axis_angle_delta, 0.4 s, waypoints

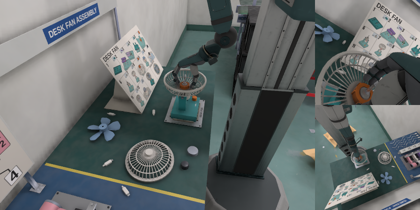R 25 -378 153, 11 -9 -99, -31 -95 5, 49, tips 14 14 124, 21 78 125, 4 79 125. Base. Camera 728 -350 608, -76 -16 -63, -17 98 -4

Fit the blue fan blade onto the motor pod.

position: -0.3 0.0 1.7; rotation: 0.00 0.20 -0.98 0.4; gripper: 5.9; thumb: 0.1 -0.5 0.0; index: 0.0 0.7 0.0; middle: 0.0 0.6 0.0
base: 0.0 0.0 0.0
